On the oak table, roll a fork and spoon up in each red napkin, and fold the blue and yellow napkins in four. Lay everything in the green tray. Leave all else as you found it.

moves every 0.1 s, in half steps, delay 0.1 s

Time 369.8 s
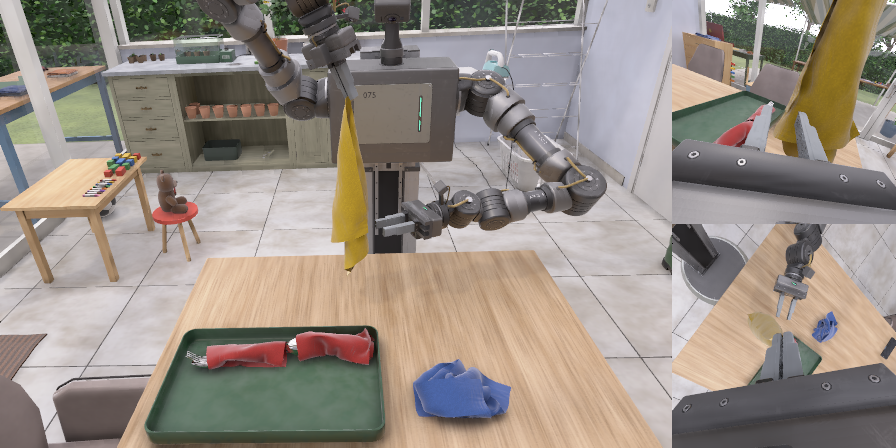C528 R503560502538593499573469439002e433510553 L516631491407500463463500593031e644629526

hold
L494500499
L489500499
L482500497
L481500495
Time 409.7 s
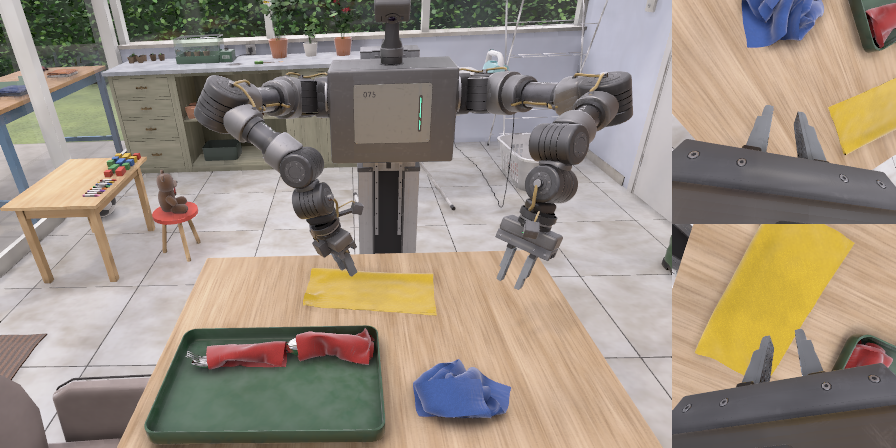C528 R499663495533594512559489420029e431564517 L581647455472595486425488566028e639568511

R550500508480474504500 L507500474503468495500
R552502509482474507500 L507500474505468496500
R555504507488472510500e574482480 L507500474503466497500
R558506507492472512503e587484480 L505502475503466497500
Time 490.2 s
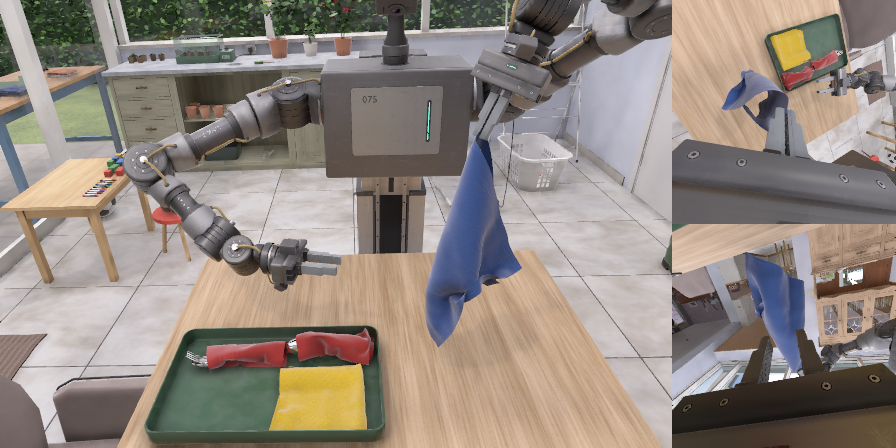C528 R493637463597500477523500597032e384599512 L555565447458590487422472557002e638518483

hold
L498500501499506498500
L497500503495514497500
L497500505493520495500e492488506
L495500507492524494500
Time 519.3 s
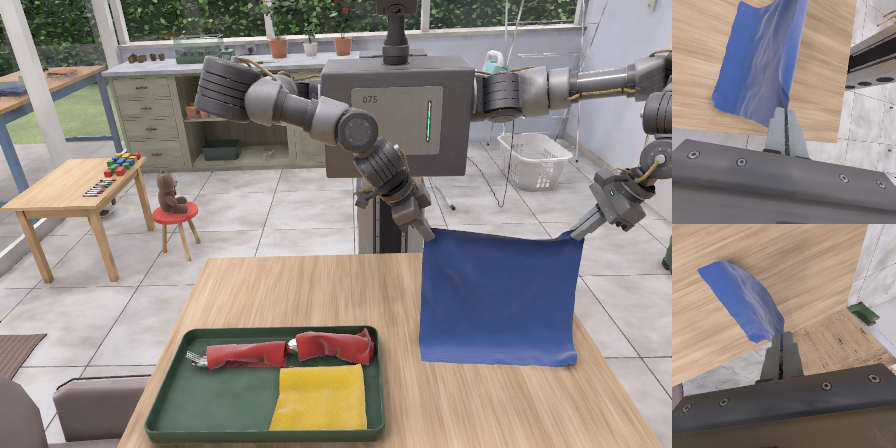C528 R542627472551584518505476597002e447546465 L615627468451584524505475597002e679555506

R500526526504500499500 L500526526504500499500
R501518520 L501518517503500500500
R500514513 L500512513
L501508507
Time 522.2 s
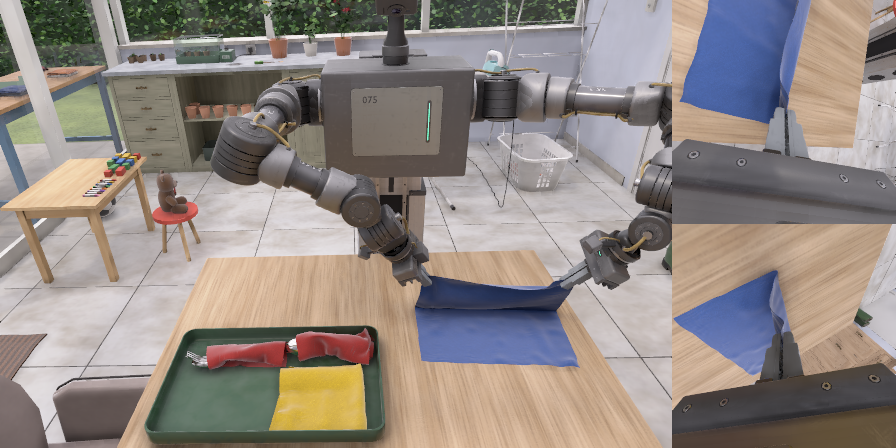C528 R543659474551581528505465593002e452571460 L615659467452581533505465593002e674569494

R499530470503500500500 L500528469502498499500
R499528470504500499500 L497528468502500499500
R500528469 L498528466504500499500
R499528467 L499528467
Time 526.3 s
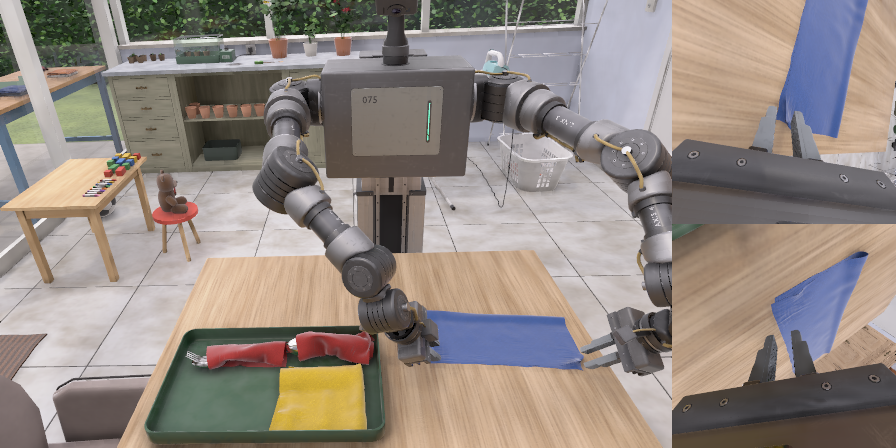C528 R542675438552578535505456590020e470586460 L615675430452578540505457590020e633584460

R499474496500500500503 L499474496501500502503
R499480498 L499480498
R499488498 L499488498
hold
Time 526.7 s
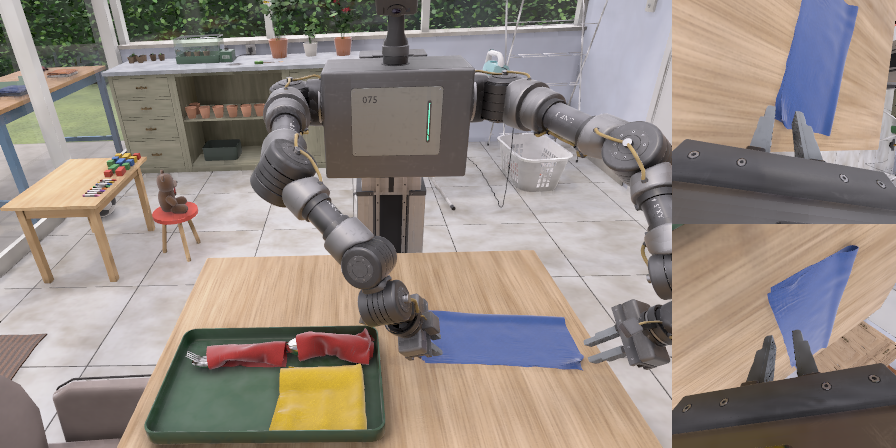C528 R542670437552578535505456590023e469583459 L615670429452578541505456590023e633581460

hold
R500500503500506503500 L501494502496498498500
R501498507501512507500 L504488505495498497500
R500496510502520512500 L506480508492498496500
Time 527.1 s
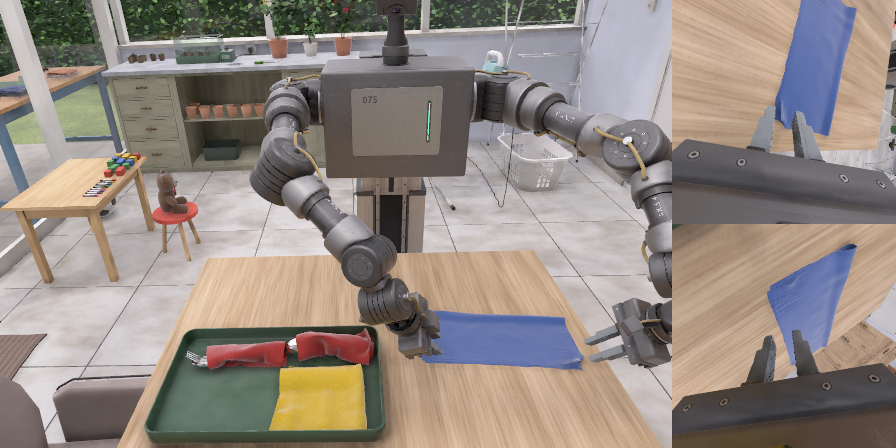C528 R542670436552578534506456590023e469582459 L615669429452578540505457590023e633580460

R500496513503526513503 L506476508490498498503
R499498514503530516500 L508470509487496497500
R501496514503532516504 L508468509486496496500
R501496514501534517500 L509468511486496496500
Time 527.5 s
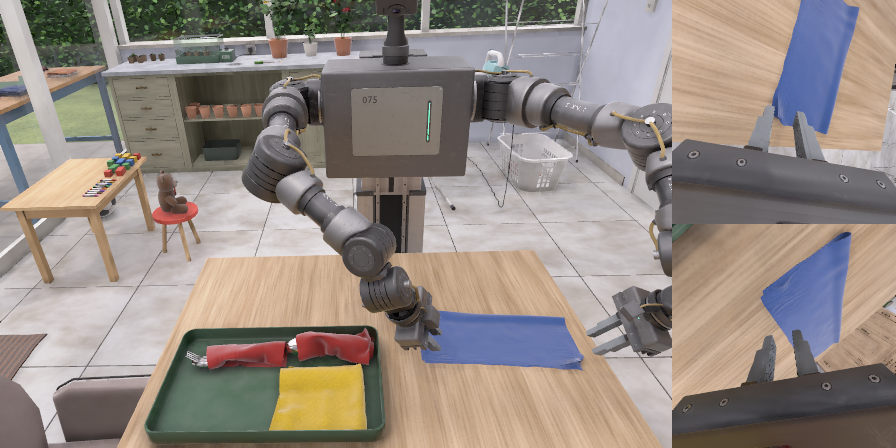C528 R542669439549583526528457586027e464580459 L616664430453582533502464593026e646572467

R500498516501534517500 L507470512486496496500
R500498516501534517500e496486498 L507470512486496496500
R501498517504532517503e506488498 L506472513486496496503
R502498519504532517500e508488501 L507472512486496496500
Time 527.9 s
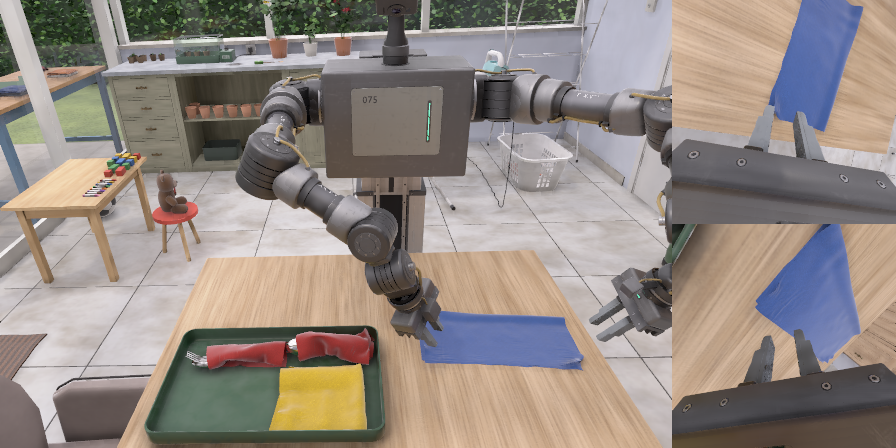C528 R542669442545588517549460577027e462578459 L618659432455586525499472596026e654568473

R501500520504534517500e508492501 L507476515489496496500
R500500518501534517500 L506474513487496497500
R500500518501532517503 L507476515486496496503
R501500520502532519500 L507474515486496496500
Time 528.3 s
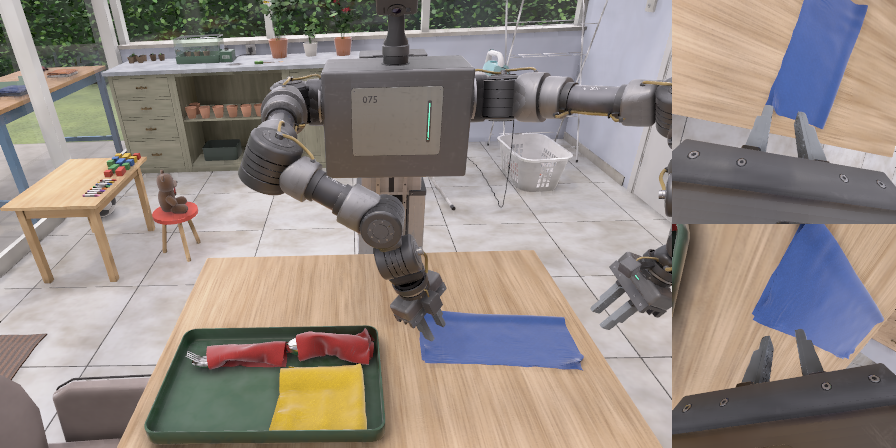C528 R542669445537592509570465563030e464576459 L619654435457589516495480598029e662564481

R502502522504534517500 L506476516486496496500
R504504520504534517500 L504478517489496496500
R502508522502532519503 L504478517486496496503
R502512522502532519500 L505478519486496496500
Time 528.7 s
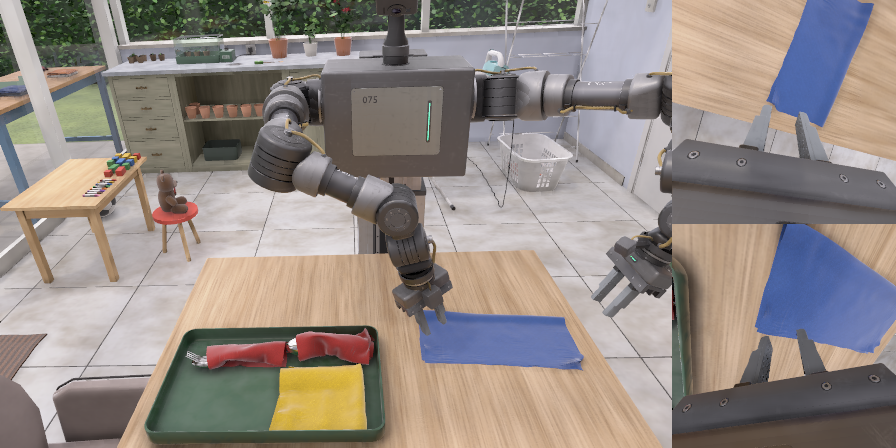C528 R542669449528596504586474544033e469576459 L620649438459591506492490599032e669562489

R502518522501534517500 L507478521486496496500
R504520523501534517500 L505480522488496495500
R503524526504532517503 L504480520486496496503
R503526526504532517500 L504480520487496497500
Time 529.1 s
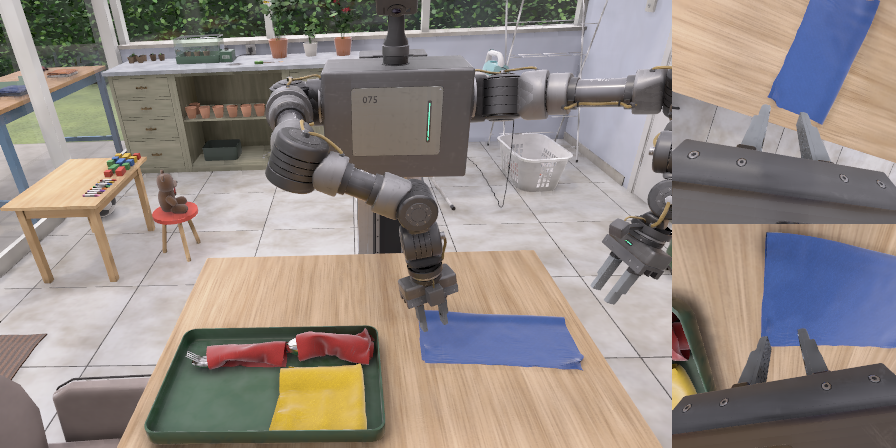C528 R543673454515599500597486521039e479578460 L621645442463593495489501599038e676561499

R505526525502532519500 L505480522487498497500
R506524523501530517500 L504484520489498496500
R505522522501526514500 L502486519489498496500
R503518516502520509500 L501490514493498498500
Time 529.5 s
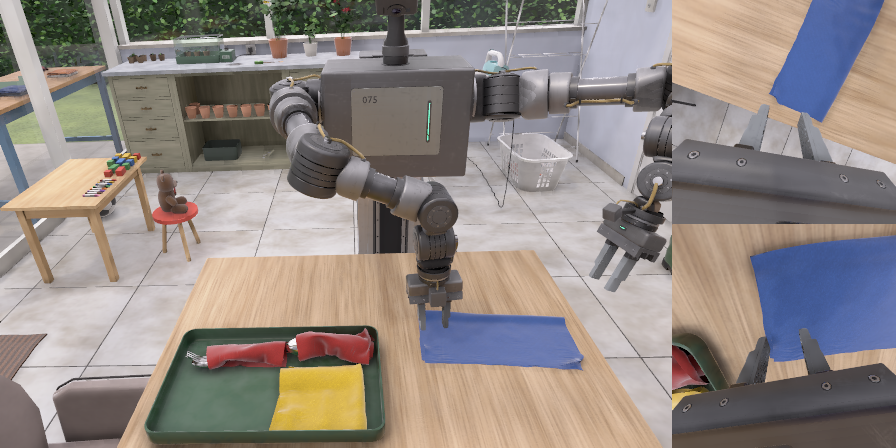C528 R544677458504600500600496502039e487581462 L622641446465593487487509599038e679562505

R500512510501514507500 L500492510496498498503
R499506506
R500502503
hold
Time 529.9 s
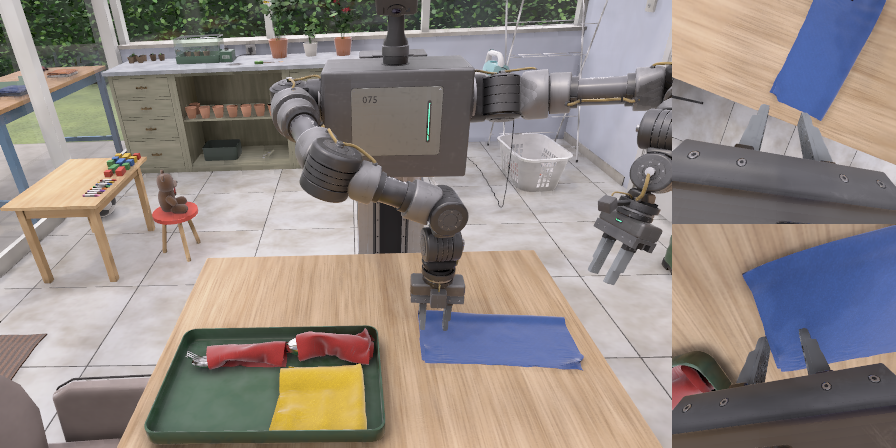C528 R544680461499600500600501491039e491584463 L622640448466593483486513598039e681562508

hold
hold
hold
R501514502
R503526503
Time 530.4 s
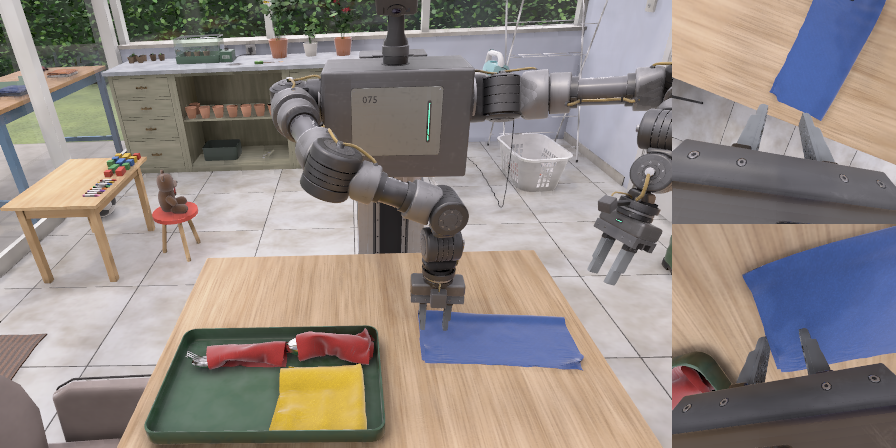C528 R545680461499600500600501491039e491584463 L622640448466593483486512598041e681562508

R503532503
R500526500
R497520500
R497516500
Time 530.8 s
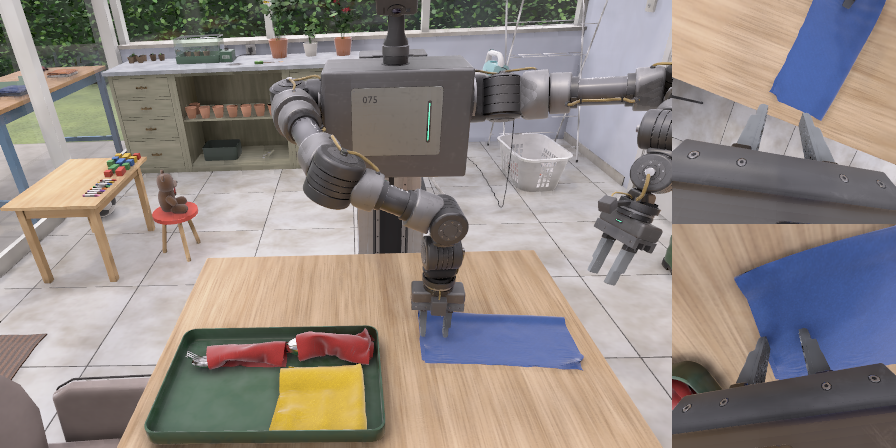C528 R545686461499600500600501491039e492587464 L622640448466593484486512598041e681562508

R500512500
R500510500
hold
hold
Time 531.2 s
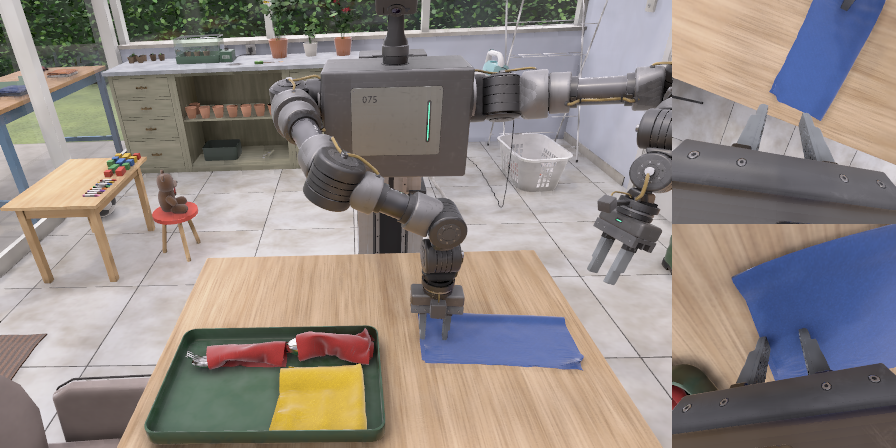C528 R545687461499600500600501491039e492589464 L622640448466593483486512598041e681562508

hold
R500508500500500500496
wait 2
R498508501501500502497
hold
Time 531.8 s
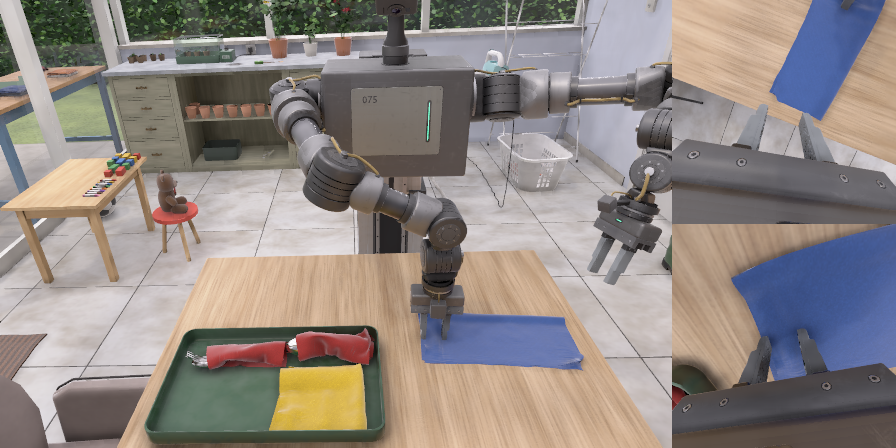C528 R545687461499600500600501491035e492589464 L622640448466593483486512598041e681562508

hold
R498508501500500500497
hold
hold
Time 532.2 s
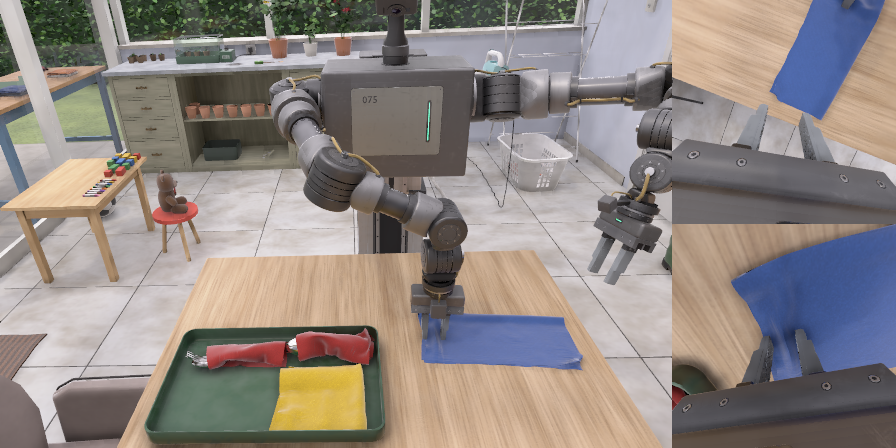C528 R545687461499600500600501491030e492589464 L622640448466593483486512598041e681562508

hold
R498508501500500500494
hold
hold
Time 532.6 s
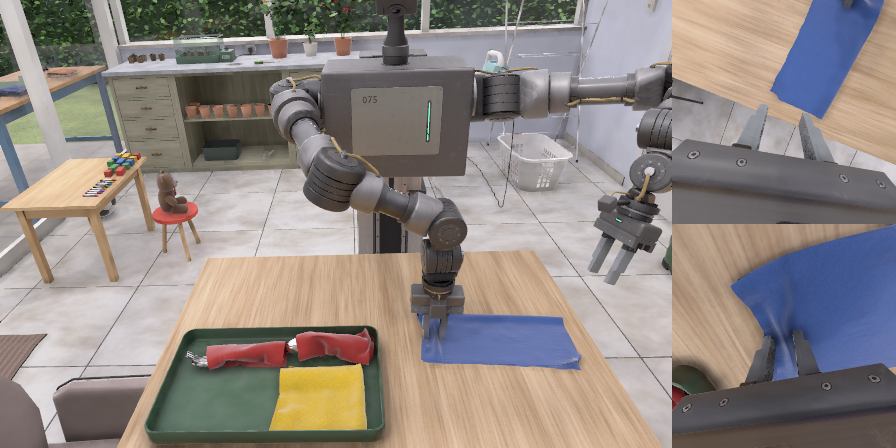C528 R545687461499600500600501491024e492589464 L622640448466593483486512598041e681562508

hold
R498508501501500502495
hold
hold
hold
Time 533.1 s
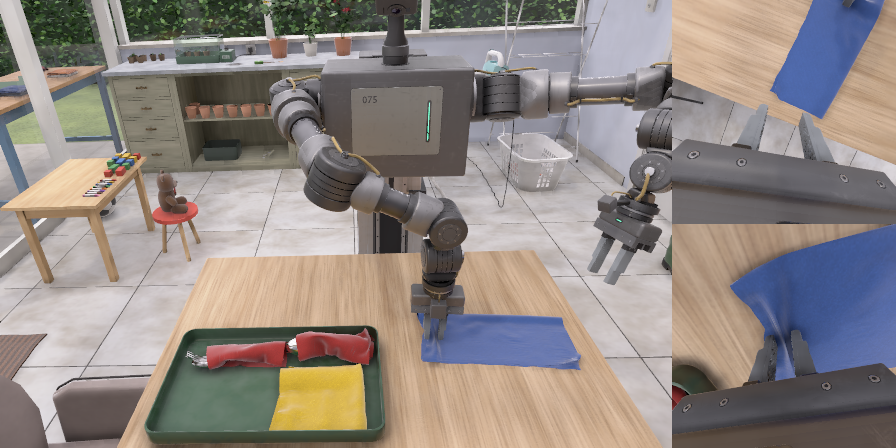C528 R545687461499600500600501491020e493589464 L622640448466593483486512598041e681562508

R498508501500500500494
hold
hold
hold
R497508500500500500495
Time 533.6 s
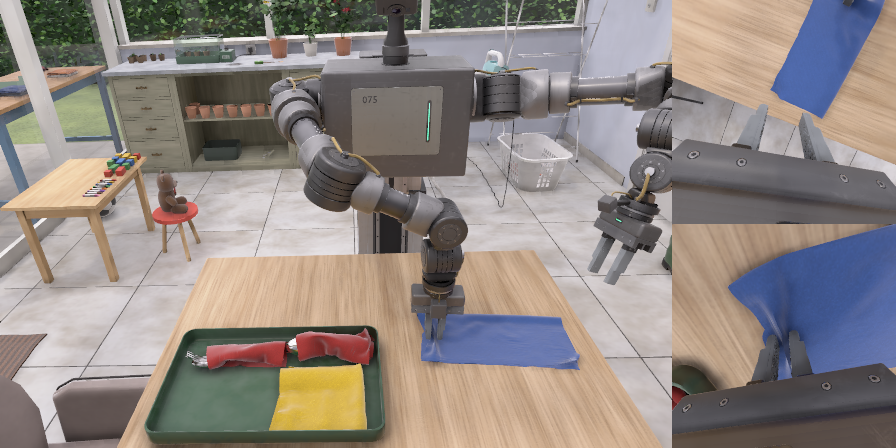C528 R545687461499600500600501491015e493589464 L622640448466593483486512598041e681562508

R497506500
R497506500500500500496
hold
R498506501500500500497
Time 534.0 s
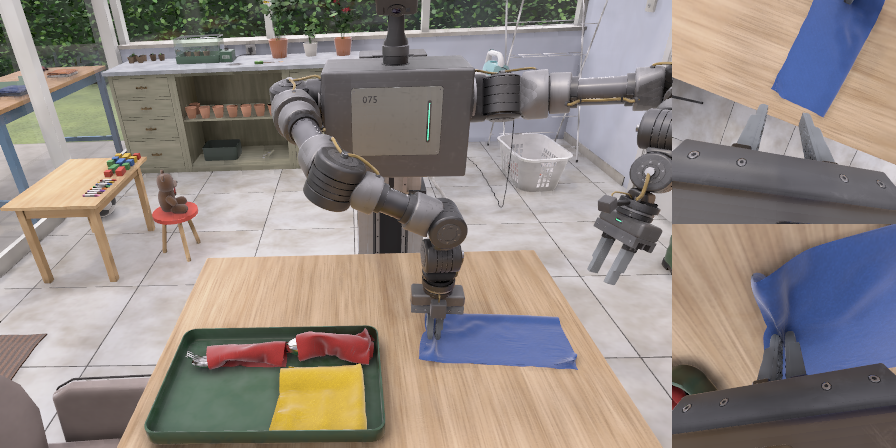C528 R545687461499600500600501491005e492589464 L622640448466593483486512598041e681562508

hold
L500500500
hold
hold
R498506501500500500504
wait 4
R500498500502500499500
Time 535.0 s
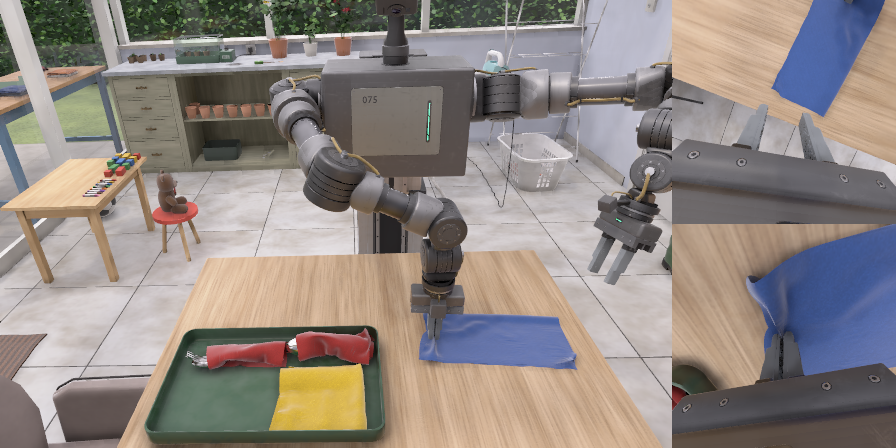C528 R545687461499600500600501491002e492589464 L622640448466593483486512598041e681562508

R501490502502500499520
R500488500500500497500
R498492501499500498524
R496498501
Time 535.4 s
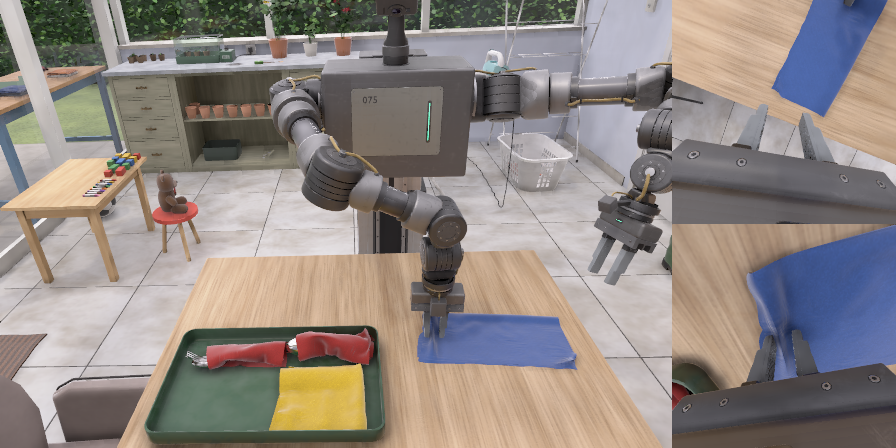C528 R545686461500600500600500491029e492588464 L623640448466593484486512598041e681563508

R496500501
R496500501
hold
hold
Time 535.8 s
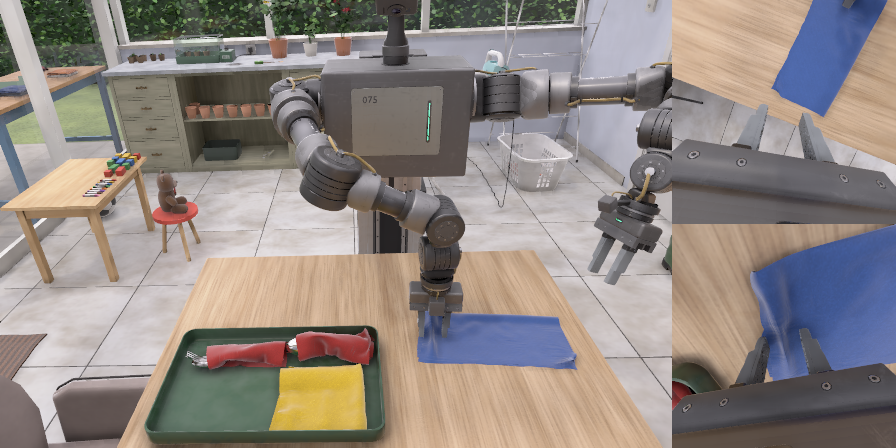C528 R544685461500600500600500491040e491588463 L622640448466593483486512598041e681562508

hold
R494502499500506500500
R492504499502510499500
hold
R496502498500504500500
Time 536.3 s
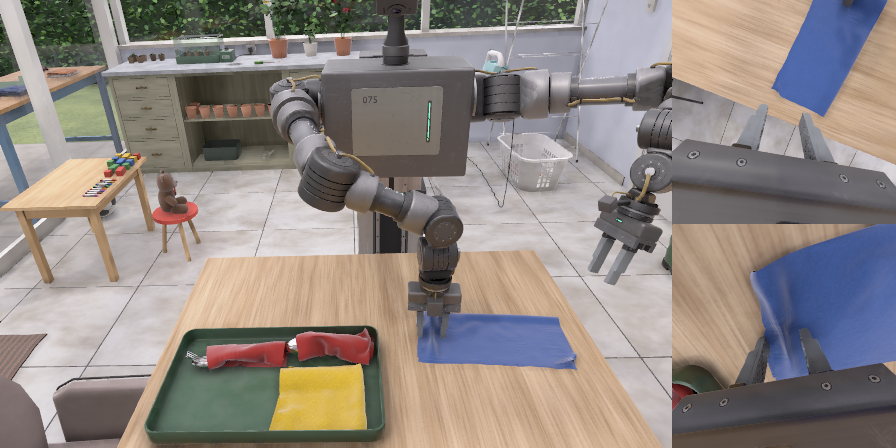C528 R543686461500600500599500487040e490588463 L623640448466593483486512598041e681562508

hold
hold
hold
R498504501
R498508501e506500501
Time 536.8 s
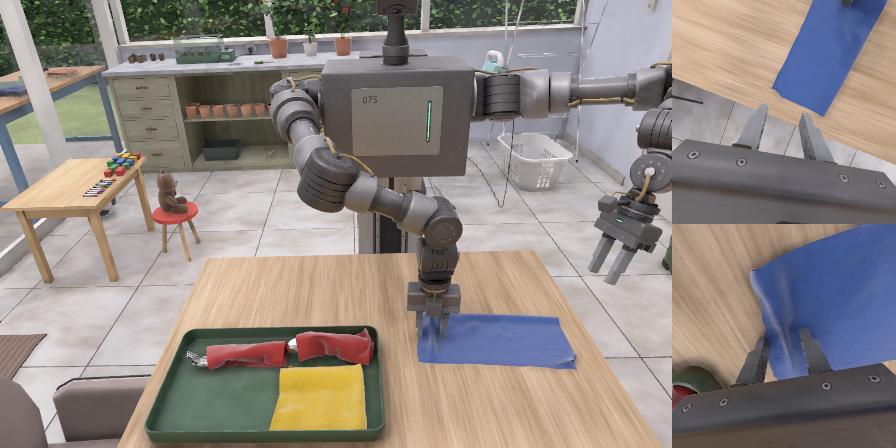C528 R543686461500600500599500486040e489589463 L623640448466593483486512598041e681562508

R500512500
R502510499
hold
hold
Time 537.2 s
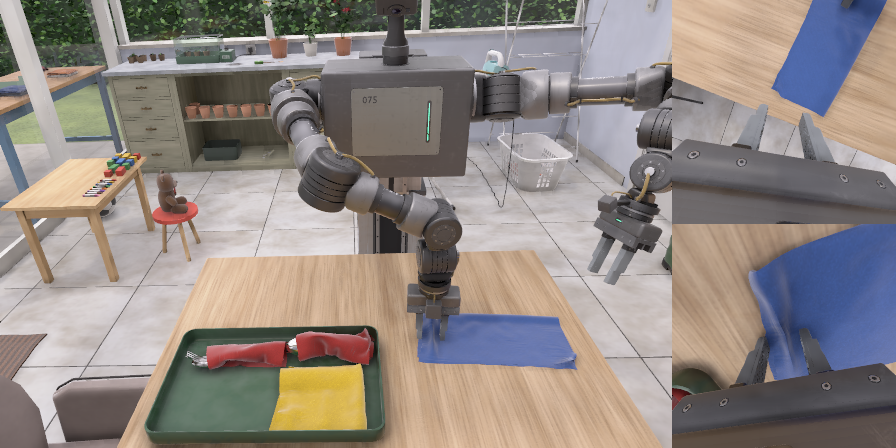C528 R543687461500600500599500486040e490589463 L622640448466593483486512598041e681563508

hold
R498508501500500500495
hold
hold
hold
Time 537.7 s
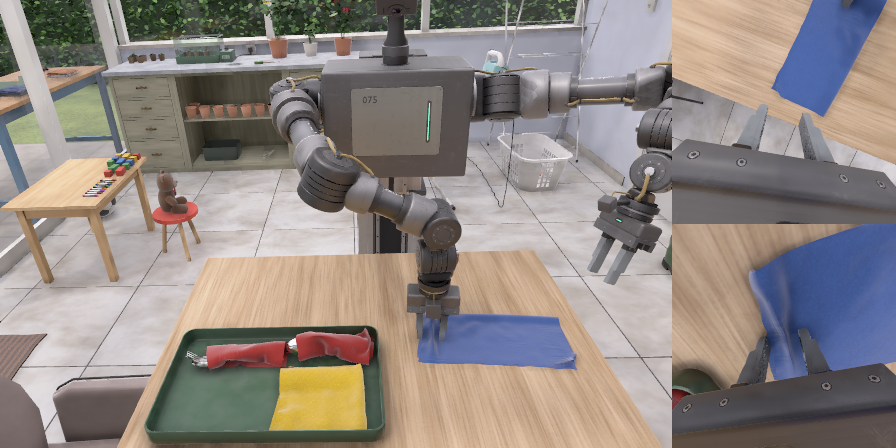C528 R543687461501600500599499486035e490589463 L622640448466593483486512598041e681563508

R500508500500500500495
hold
hold
hold
R497508500501500502495
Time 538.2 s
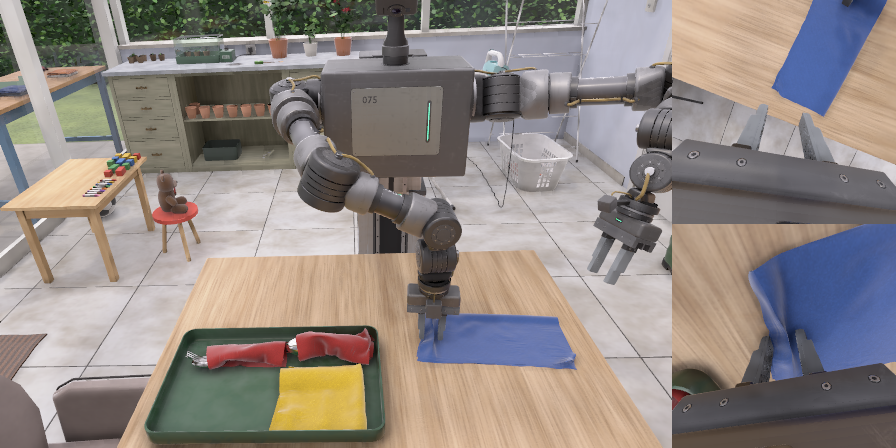C528 R543687461501600499599499486030e490589463 L622640448466593483486512598041e681563508

hold
R497508500500500500497
R497508500500500500500
R497508500500500500497
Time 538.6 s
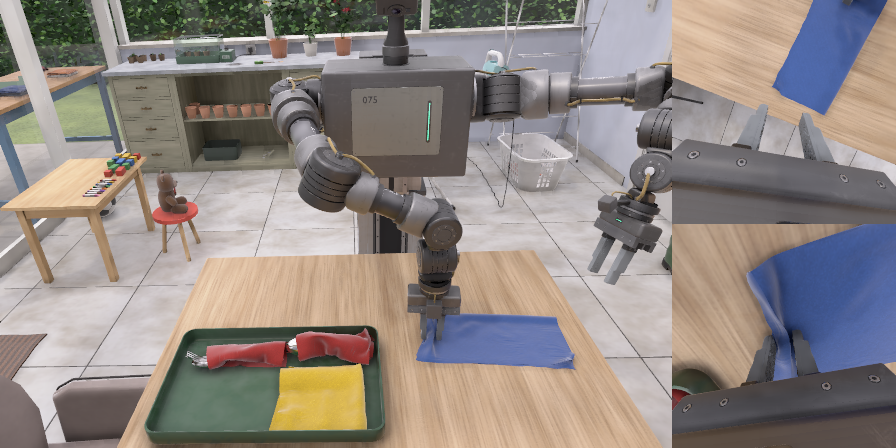C528 R544687461501600500599499486023e490589463 L623640448466593483486512598041e681563508

hold
hold
hold
R497508500501500502495
hold
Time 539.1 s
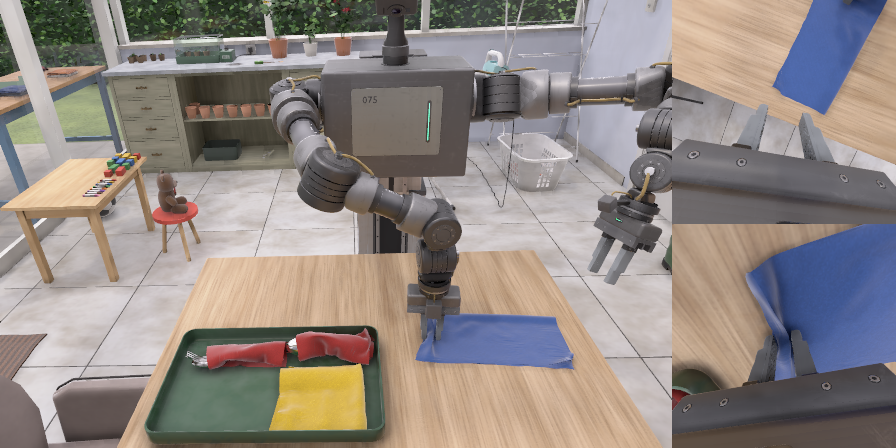C528 R544687461501600500599499486020e490589463 L622640448466593483486512598041e681563508

hold
R496508501500500500497
hold
hold
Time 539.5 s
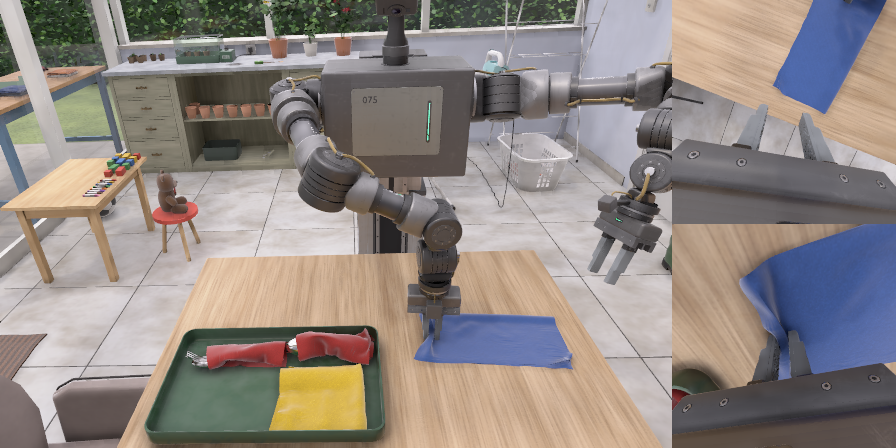C528 R544687461501600500599499486014e490589463 L622640448466593483486512598041e681563508

hold
R497508500501500502495
R497506500
R497506500500500500497
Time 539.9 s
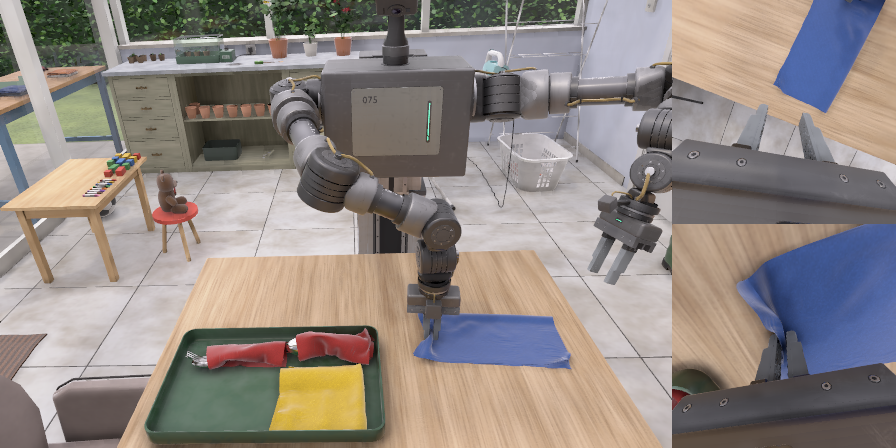C528 R544687461501600500599499486008e490589463 L622640448466593483486512598041e681563508

hold
R498506501500500500497
hold
hold
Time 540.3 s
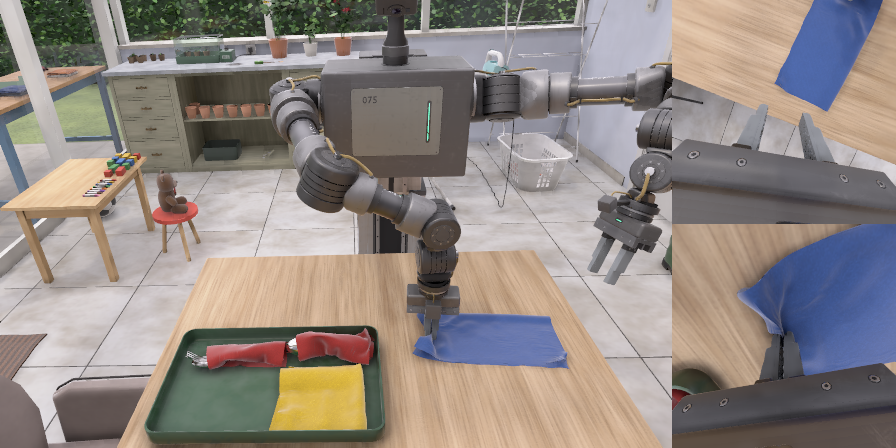C528 R543687461501600500599499486003e489589463 L622640448466593483486512598041e681563508

R498506501500500500504
hold
hold
R498506501501500502500
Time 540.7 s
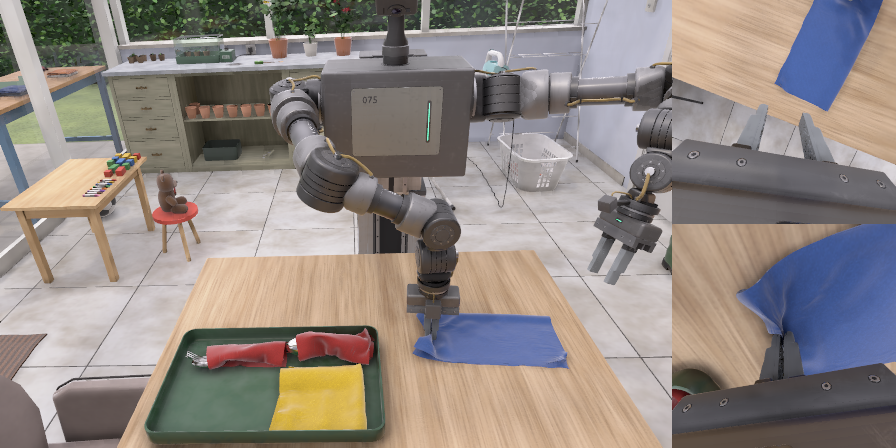C528 R543687461501600500599499486003e489589463 L622640448466593483486512598041e681563508

hold
hold
R498498501
R498490501
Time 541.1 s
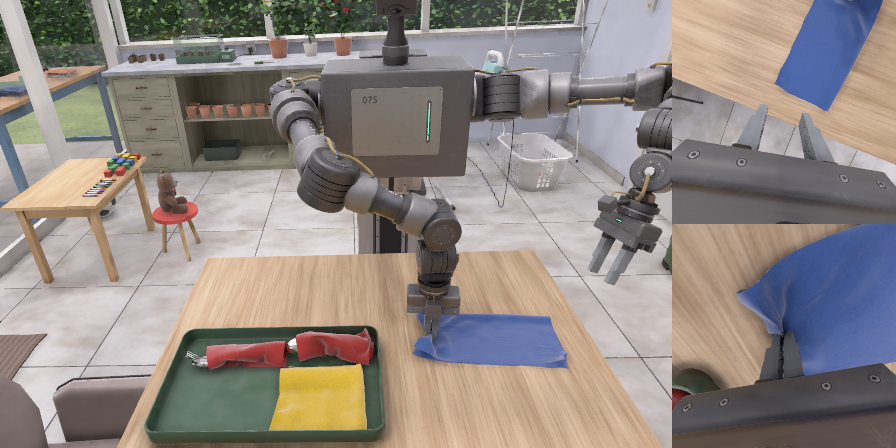C528 R543687461501600500599499486003e490589463 L622640448466593483486512598041e681563508

R500478500
R500468500
R502460499
R500458500
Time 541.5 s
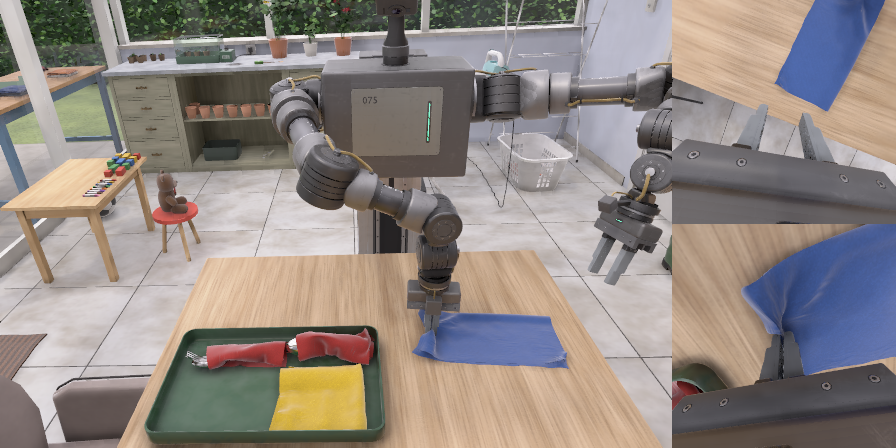C528 R543684461500600500599500486003e489586463 L622640448466593484486512598041e681563508

R502458499
R502460499
R504464499
R503470500
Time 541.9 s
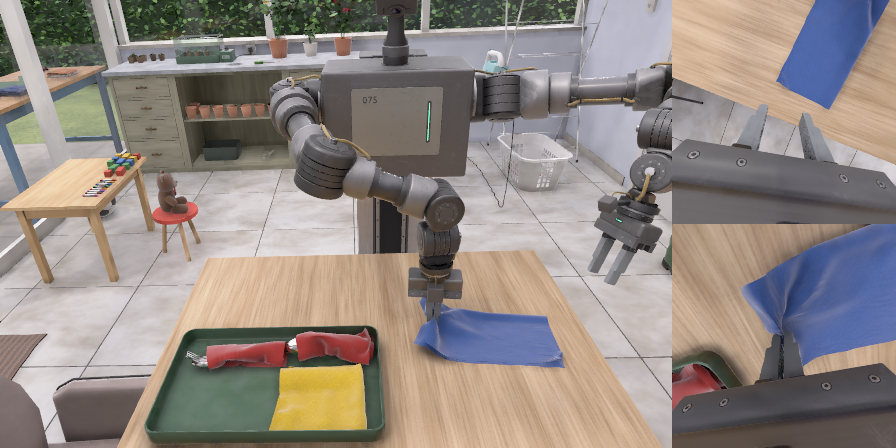C528 R544675461500600500599500486003e488581462 L622640448466593484486512598041e681563508

R503478500
R502482499
hold
hold
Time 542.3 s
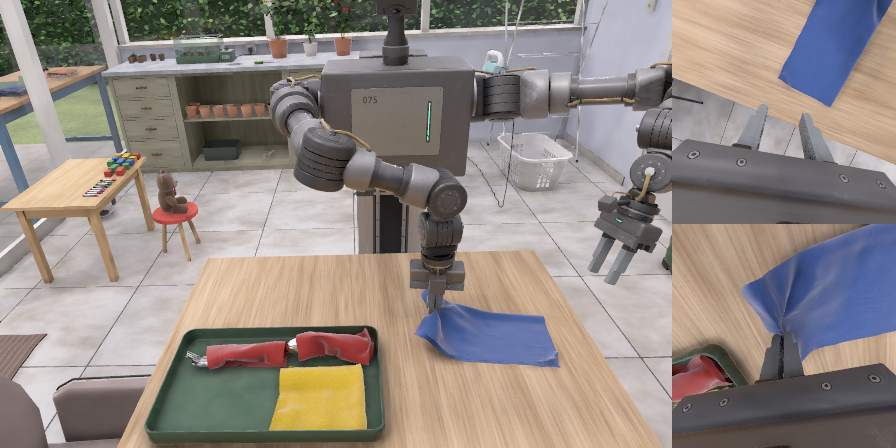C528 R544670461500600500599500486003e488577462 L622640448466593483486512598041e681563508

hold
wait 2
R500484500
R500468500e499472498
R499448498e501442502
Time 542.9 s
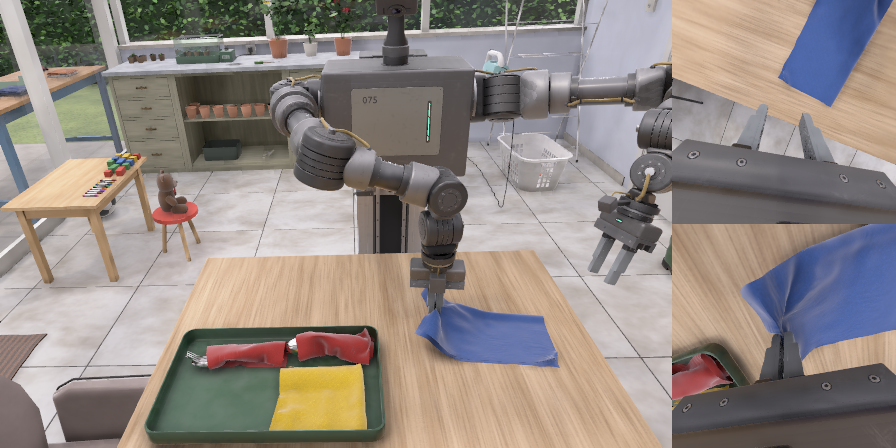C528 R544669461500600500599500486003e488577462 L622640448466593484486512598041e681563508

R497438500e500430503
R496428498e495432504
R496424498e492430506
R495422497e493422511
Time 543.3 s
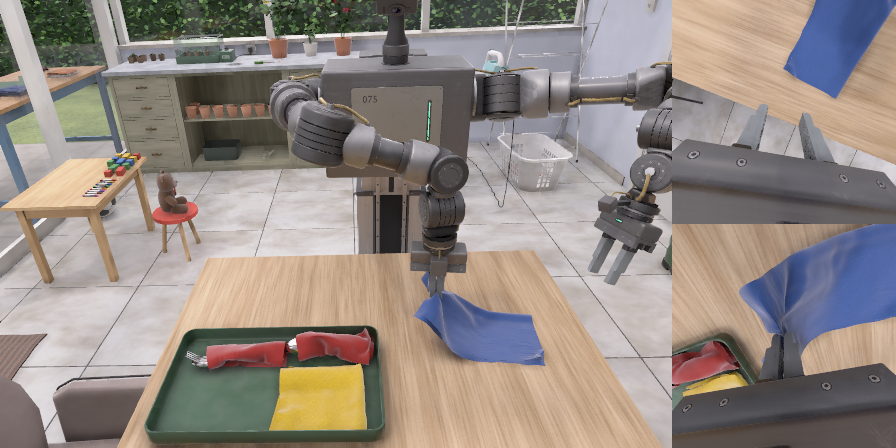C528 R544658460500600500599500486003e488565462 L622640448466593484486512598041e681562508

R495420497e493424514
R495422497
R495422497
R492420496500498500500e487438516
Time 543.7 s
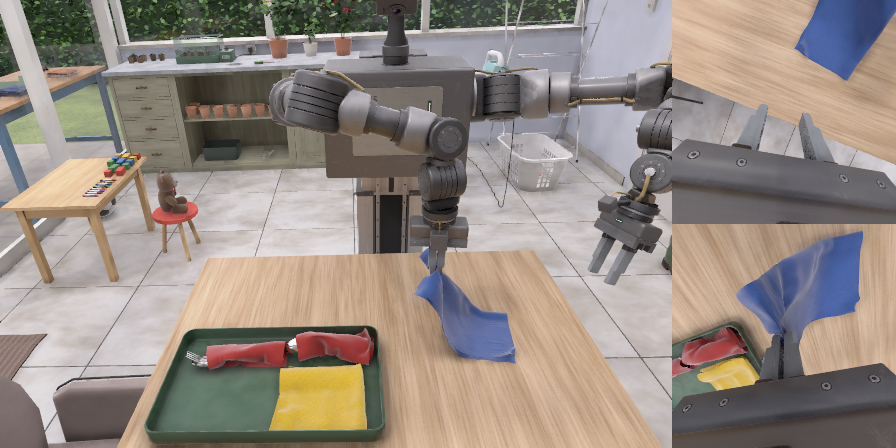C528 R543642460501600500599499486003e486551464 L622640448466593484486512598041e681562508

R489416496500494500500e489422525
R485414494500494500500e485420528
R481412493501494502500
R478416492501494502500
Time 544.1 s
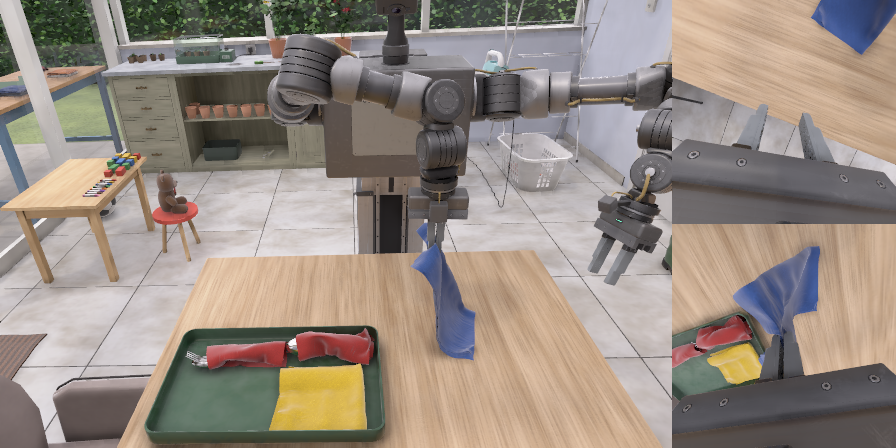C528 R541624458500600500599500489003e482533470 L622640448466593484486512598041e681562508

R474418490500494500500e476436530
R470428491500494500500e475434536
R467438491e474444532
R464450491500496500500
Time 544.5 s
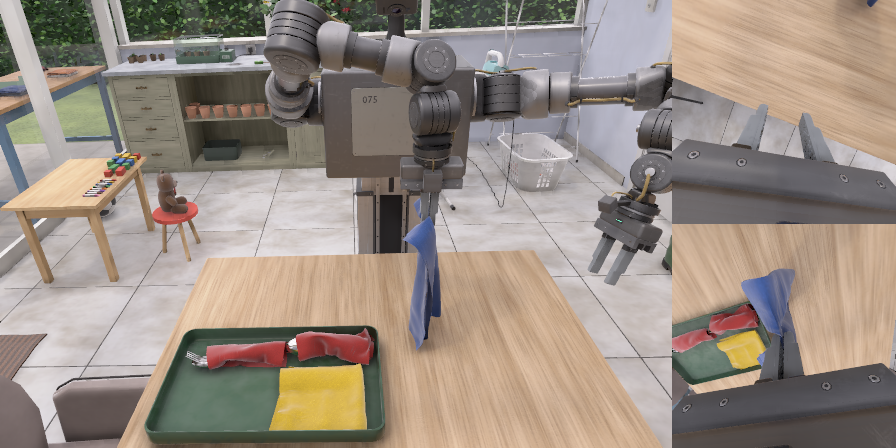C528 R536608457500600500600500493003e477521476 L622640448466593484486512598041e681563508

R460460489
R450470487
R439472483
R426474483
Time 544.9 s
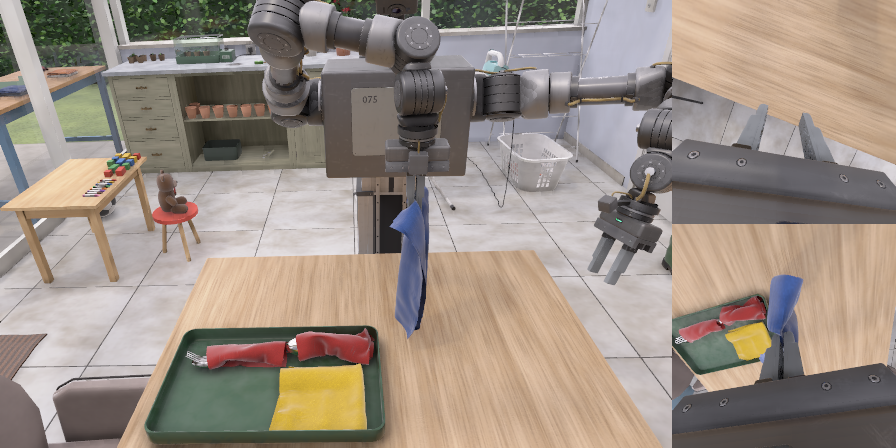C528 R529601455500600500600500494003e471518478 L622640448466593484486512598041e681562508

R419476484
R415480482
R414484481
R417490481
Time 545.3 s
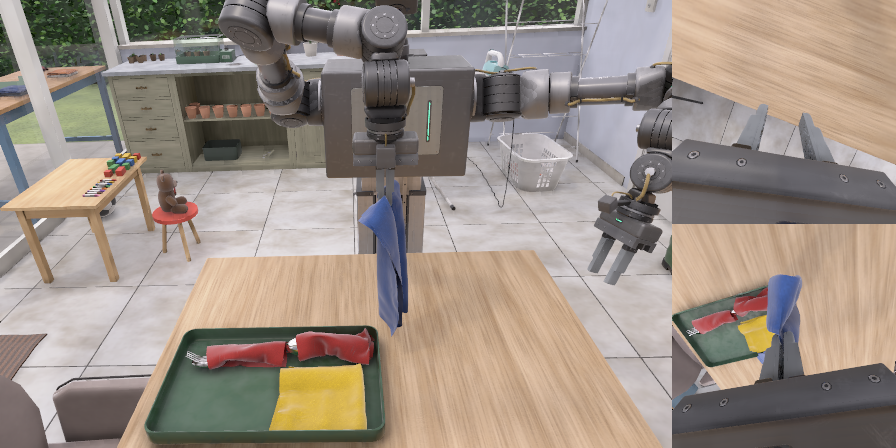C528 R514597451500600500600500494003e458515480 L622640448466593483486512598041e681562508

R417492481e444492517
R419496481500500503500e455488521
R422498481e466480528
R424500480501500504500e469486523
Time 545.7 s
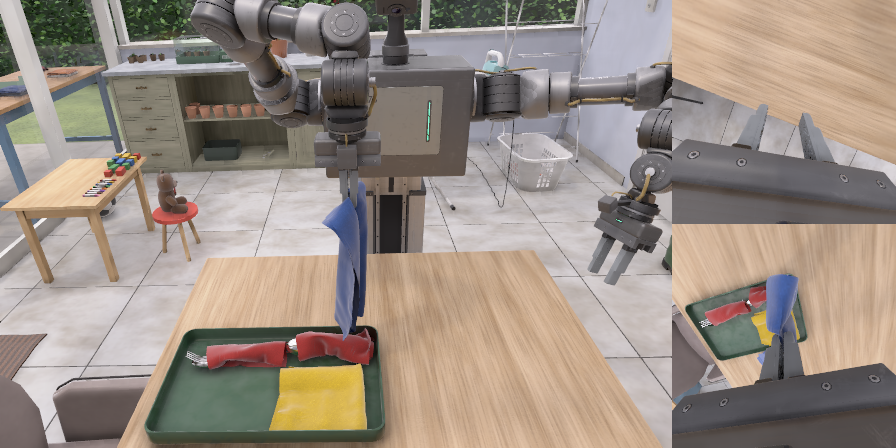C528 R498595447500600500600500494003e447514483 L622640448466593484486512598041e681562508

R425498479498500504500e468492518
R424500477498500504500
R422500478498500504500
R422500478
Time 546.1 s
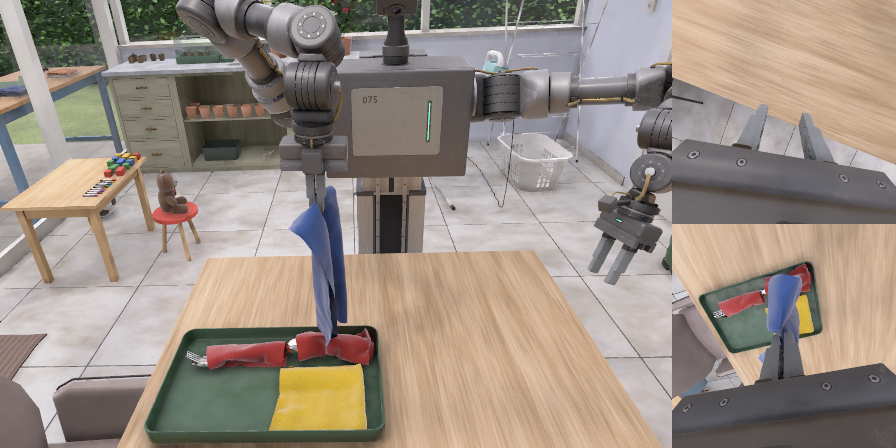C528 R483595442498600499600502494003e440512487 L622640448466593483486512598041e681562508

R422500478500500503500
R424500480501500504500
R425500479499500506500
R425500479
